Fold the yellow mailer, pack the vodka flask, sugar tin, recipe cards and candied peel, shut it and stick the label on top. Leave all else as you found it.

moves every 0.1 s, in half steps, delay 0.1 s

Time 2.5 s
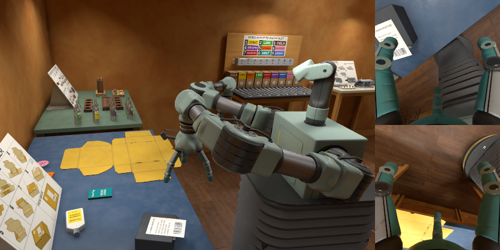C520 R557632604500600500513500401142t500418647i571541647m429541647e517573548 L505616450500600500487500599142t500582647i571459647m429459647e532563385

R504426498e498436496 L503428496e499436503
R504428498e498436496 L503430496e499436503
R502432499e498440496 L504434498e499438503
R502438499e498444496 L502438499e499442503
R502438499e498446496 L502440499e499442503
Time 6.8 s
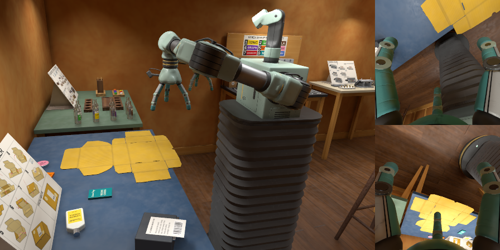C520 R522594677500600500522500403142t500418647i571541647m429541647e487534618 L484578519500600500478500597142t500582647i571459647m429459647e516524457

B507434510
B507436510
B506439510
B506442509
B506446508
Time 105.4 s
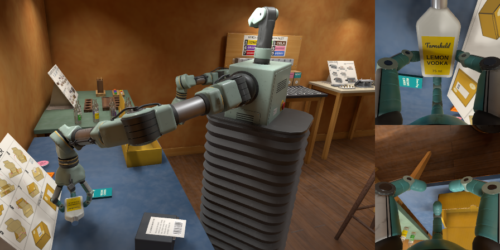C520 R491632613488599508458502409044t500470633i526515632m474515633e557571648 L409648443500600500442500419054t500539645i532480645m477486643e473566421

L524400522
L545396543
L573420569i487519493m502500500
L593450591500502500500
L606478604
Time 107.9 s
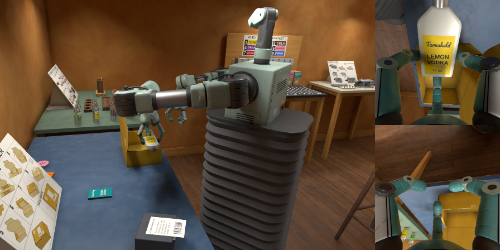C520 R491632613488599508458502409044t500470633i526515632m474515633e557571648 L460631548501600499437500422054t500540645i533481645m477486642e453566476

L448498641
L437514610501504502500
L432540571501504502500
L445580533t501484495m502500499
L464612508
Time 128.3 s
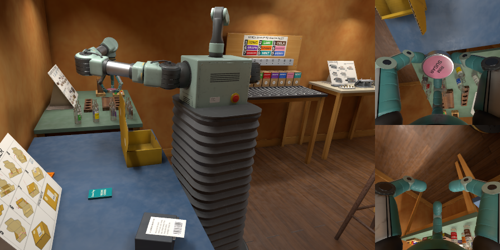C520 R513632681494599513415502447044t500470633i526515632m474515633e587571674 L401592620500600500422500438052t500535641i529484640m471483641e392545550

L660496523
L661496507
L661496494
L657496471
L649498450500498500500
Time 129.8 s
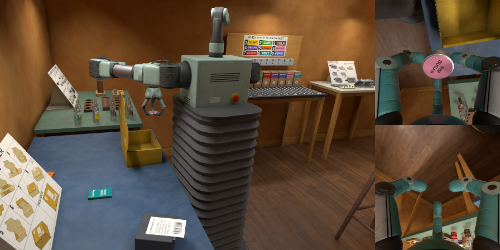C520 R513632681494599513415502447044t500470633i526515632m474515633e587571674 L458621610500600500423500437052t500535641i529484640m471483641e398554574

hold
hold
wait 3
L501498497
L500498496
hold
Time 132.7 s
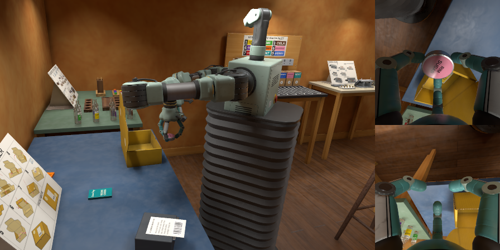C520 R485632631487599506466502406044t500470633i526515632m474515633e547571671 L485625540500600501478501402052t500535641i529484640m471483641e459559476

hold
hold
hold
hold
hold
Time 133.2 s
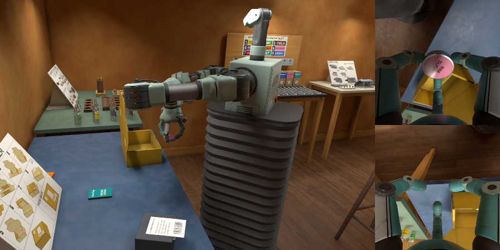C520 R484632630488599506467502406044t500470633i526515632m474515633e546571671 L485625540500600500479501402052t500535641i529484640m471483641e462559474

hold
hold
hold
Li486507495
hold
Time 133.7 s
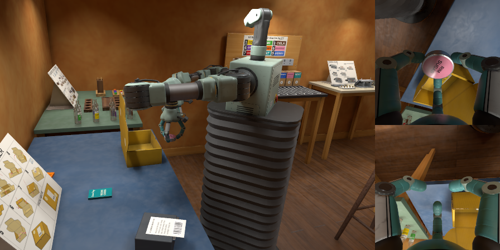C520 R485632630487599506467502406044t500470633i526515632m474515633e546571671 L486625539500600500479500402052t500535641i529484640m471483641e462559474

hold
L482500527500516500500
L459504553500534500500
L434508585500552500500
L419510603500564500500
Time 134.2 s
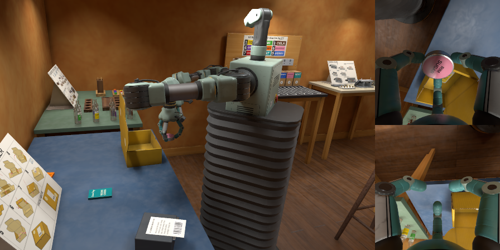C520 R485632629487599506467502406044t500470633i526515632m474515633e546571671 L483626543500600500471501404052t500534641i529483640m470483641e462559476

L411512614500572500500
L408512618501574502500
L409512619501576502500
L408512618501576502500e501544613
L408514618501576502500
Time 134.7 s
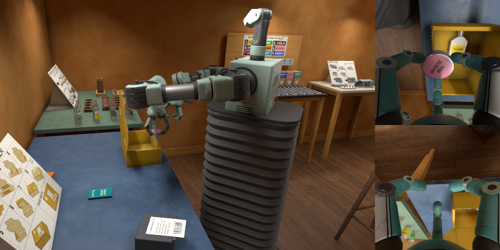C520 R485632630487599506467502406044t500470633i526515632m474515633e546571671 L465628565501600500431500427052t500534641i529483640m470483641e459564493

L411522614501574502500
L422546600501564502500m515507494
L438574579501552502500
L462606550
L479626526502518504500
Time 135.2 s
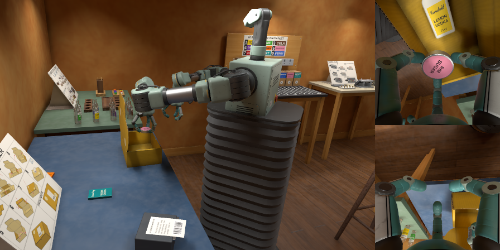C520 R485632630487599506467502406044t500470633i526515632m474515633e546570671 L450636584501600499407501462052t500534641i529483640m471483641e461573514

L493626508
L500614500
L501588497
L503566496
L501548497
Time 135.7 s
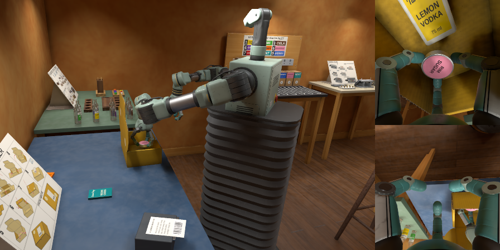C520 R485632630487599506467502406044t500470633i526515632m474515633e546570671 L448658587500600500406500467052t500534641i529483640m471483641e467588519

L504538498t500492497i489505497m511506496
L504522498t500497499i496502499m504502499
L502506499t500501501i500500501m500500501
L503496496t500502503i501499503m498499503
L501490497t500503505i502499505m497499505
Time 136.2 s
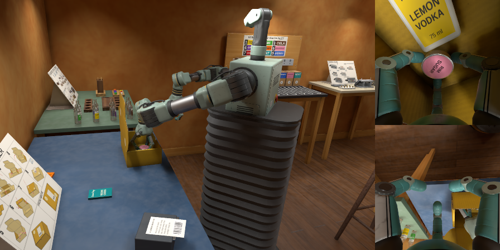C520 R485632630487599506467502406044t500470633i526515632m474515633e546570671 L448663587499600500406499467054t500535641i530483641m470482641e469591520

Lt500504506i503498505m496498505
Lt500509505i508495505m492495505
L503498496t500511503i510494503m490494503
Lt500513501i511493502m489494502
Lt500509500i511494501m490494501
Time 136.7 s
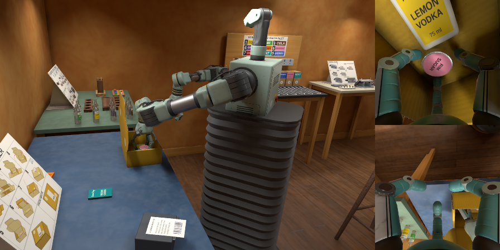C520 R485632630487599506467502406044t500470633i526515632m474515633e546571671 L448661587499600500406499467069t500545648i535479647m464479647e469591520

Lt500501499i510494500m491495500
Lt500497499i508495500m492496500
Lt500496499e495484507
Le487464511
L504502498500500500500i503498500m497498500e482446513
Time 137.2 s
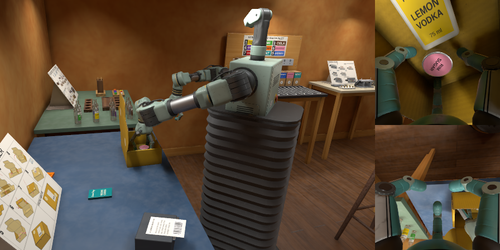C520 R485632630487599506467502406044t500470633i526515632m474515633e546571671 L448661587500600500406500467082t500547647i543475647m457475647e468590520

Li502499500m498499500e481438516
Lm499499500e483436519
Li500500501e485436525
Li499500501m501500500e489436528
Li498500501e492436535
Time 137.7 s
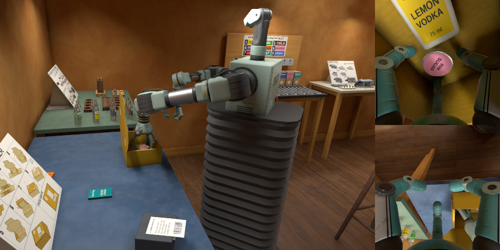C520 R485632630487599506467502406044t500470633i526515632m474515633e546571671 L448661587500600500405500467082t500546647i544475646m456475647e465579522

Le496440538
Li497500500m502501500e500438538
Li496500500m503501500e503446539
Le507446541
Li495500500m504501500e510450548
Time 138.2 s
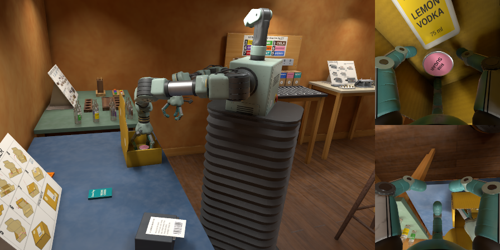C520 R485632630487599506467502406044t500470633i526515632m474515633e546570671 L448661587500600500405500467081t500546647i544476647m456475647e463566528

Li495501500e514452551
Li494501500m504502500e515460544
Lm504502500
Li494501500m504502500
hold
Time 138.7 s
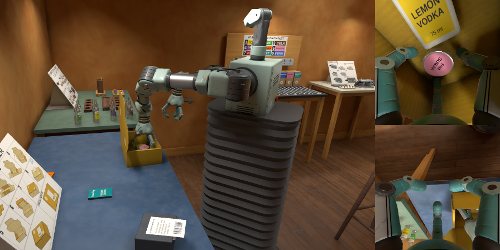C520 R485632630487599506467502406044t500470633i526515632m474515633e546571671 L448661587500600500405500468078t500546647i542476646m459476647e465557535

Lm503501500
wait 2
L500468496i496502501e495490489
L502432495e487474468
L500392496i499501500m501501500e481458451
L502368495t500503500i505498500m496498500e480452445
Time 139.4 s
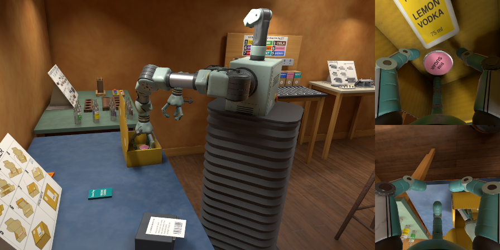C520 R485632630487599506467502406044t500470633i526515632m474515633e546571671 L448659587500600500406500467074t500546647i537477647m461477647e465554534

L503356492t500508500i510496499m492496500e486438447
L507360481t500507500e491428453
L519394447
L533436407e484452403
L545470372499502498500i501499500e482474375
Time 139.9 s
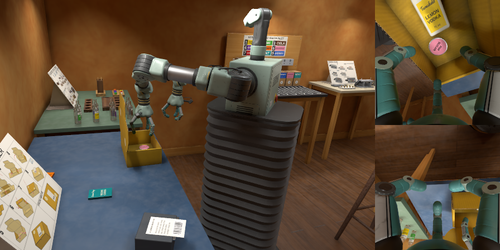C520 R485632630487599506467502406044t500470633i526515632m474515633e546571671 L449635585499600500406500467089t500553647i545474646m455474647e462541523

L551488356e485488363
L552494351e492494359
L554498350499502498500e499510354
L552498351e507514353
L553498352500504500500e516520348
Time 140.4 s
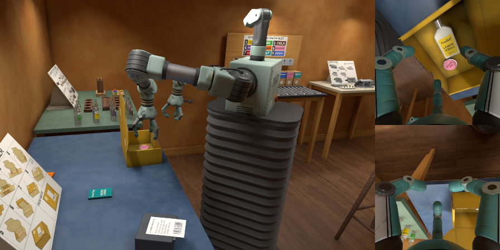C520 R485632630487599506467502406044t500470633i526515632m474515633e546571671 L457631560500600501405500468091t500553647i546473646m454473647e460537498

L553498352e526532347
L553498352e538532344
L555498351e551538342
L551498351497502499500e563542341
L539498350
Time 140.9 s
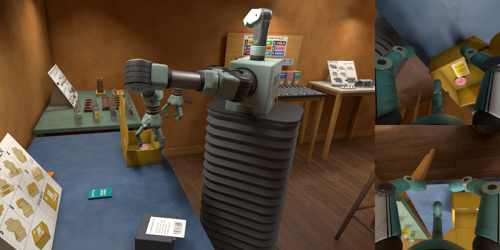C520 R485632629487599506467502406044t500470633i526515632m474515633e546571671 L466631532500600501405500470091t500553647i546473646m454473647e465542468

L519498351497504499500
L482498358
L446498373500504500500
L408498396500504500500
L382498417
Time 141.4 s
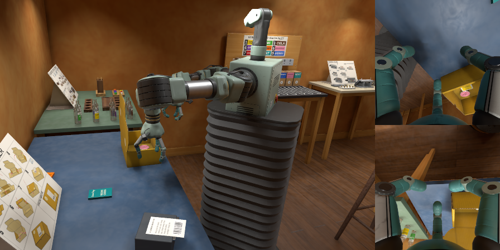C520 R485632629487599506467502406044t500470633i526515632m474515633e546571671 L468631505500600500404500471091t500553647i546473646m454473647e481548440

L365498432498504501500
L359496441
L356496445498504501500
L357496447
L359500446501504502500e453500554
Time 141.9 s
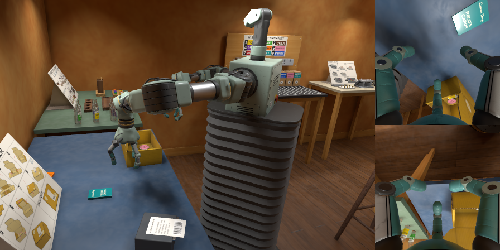C520 R484632629487599506467502406044t500470633i526515632m474515633e546571671 L444631491501600500404501474091t500553647i546473646m454473647e483550437

L364508448501504502500e451506559
L391538459e452516561
L424566472
L461578483499502503500
L483570493
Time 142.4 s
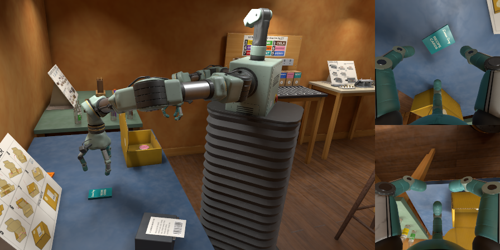C520 R484632629487599506467502406044t500470633i526515632m474515633e546571671 L420636482501600501403501476091t500553647i546473646m454473647e476551446

L496544497
L502522499
hold
hold
hold
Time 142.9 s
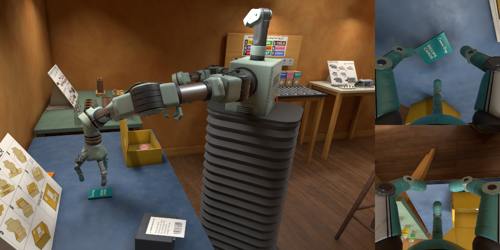C520 R485632629487599506467502406044t500470633i526515632m474515633e546571671 L417645481500600500403500476091t500553647i546473646m454473647e473556450

hold
hold
hold
L505496502
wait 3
L503522501t500499500i498501500m501501500
L504548500i499501500
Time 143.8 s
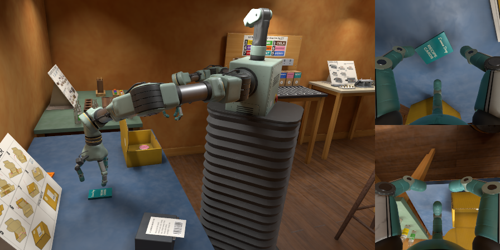C520 R485632629487599506467502406044t500470633i526515632m474515633e546571671 L417645481500600500403500476091t500553647i546473646m454473647e474556449

L504566500t500495500i493504500m506504500
L504566500t500498500i499501500m501501500
L505558502t500494500i492505500m508504500
L504548500t500501500i502499500m498499500
L504542500
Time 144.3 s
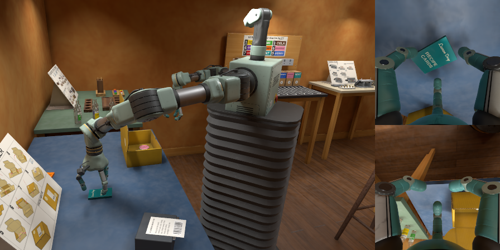C520 R484632629487599506467502406044t500470633i526515632m474515633e546571671 L418657481500600500403501476079t500549647i541477646m459477647e472561452

L503534501
L504524503
hold
hold
Lt500498500i498501500m502501500
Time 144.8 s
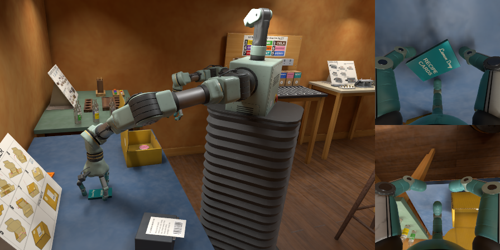C520 R485632629487599506467502406044t500470633i526515632m474515633e546571671 L418662481500600500403500476086t500551647i544475646m456475646e471565454

Lt500492499i490505499m509505499
Lt500486498i482510497m517510497
Lt500482497i475514495m524514495
Lt500503501i503498501m497498501
Lt500507502i507495502m493495502
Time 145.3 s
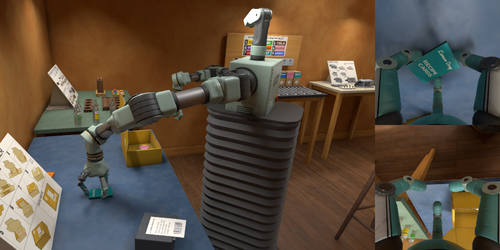C520 R485632629487599506467502406044t500470633i526515632m474515633e546571671 L418662481500600500403500476063t500540645i535481645m465482645e471565455

Lt500509502i508494502m492493502
Lt500507501i507495502m493494501
Lt500505500i506496501
Li506496501
Lt500496500i499500500m503502500
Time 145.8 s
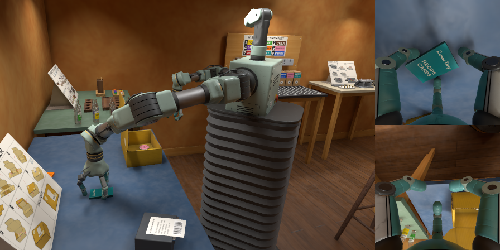C520 R485632629487599506467502406044t500470633i526515632m474515633e546571671 L417662481500600500403500476080t500550647i539478646m458475647e471565455

L505504497
Li498501499m504503499
Lt500499500i497501500m501501500
Lt500492499i489506498m509505499
Lt500484497i482511496m517510497
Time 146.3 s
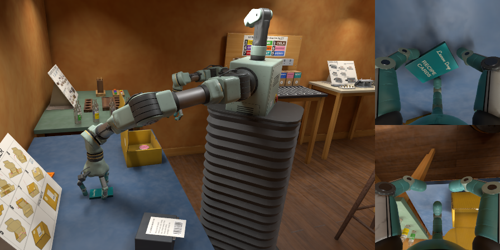C520 R485632629487599506467502406044t500470633i526515632m474515633e546571671 L417662481500600500403500476075t500547647i538478646m461477646e471565454

Lt500480495i478513493m522513494
Lt500488497i484508492m517509496
Lt500490497i481508490m521511494
L504504498t500494499i480505491m520509495
Li481503493m521508495
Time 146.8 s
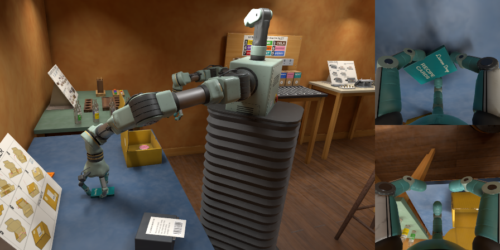C520 R485632629487599506467502406044t500470633i526515632m474515633e546571671 L418663481500600501403500476057t500534644i532486642m464481645e471565454

hold
Li481502494
L504500498m521507495
L504478498i480502494e498484501
L504450498i480502494m522507495e499468494
L504420498i480502494m525507494
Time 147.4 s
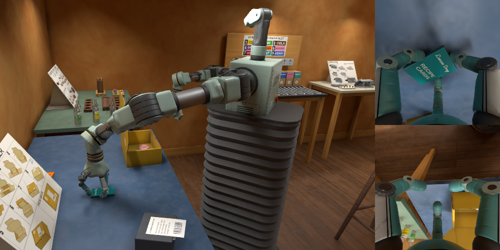C520 R485632629487599506467502406044t500470633i526515632m474515633e546571671 L418662481500600501403500476057t500533645i531485642m463481645e471565454

L504404500i480502494
L504422500t500496499m525507493
L504450500m524506494
Li480502494
Lt500497499m525506493
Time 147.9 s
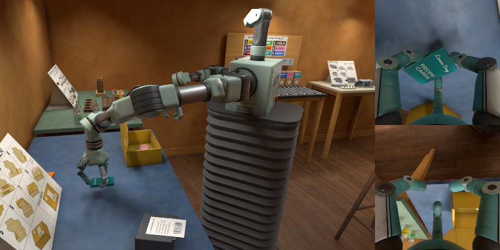C520 R485632629487599506467502406044t500470633i526515632m474515633e546571671 L418650481500600500403500476057t500533645i531484642m463481646e473557450

hold
Li479501493m525505493
L503490501
L503462501t500498499i480500494
L508428503m524505493
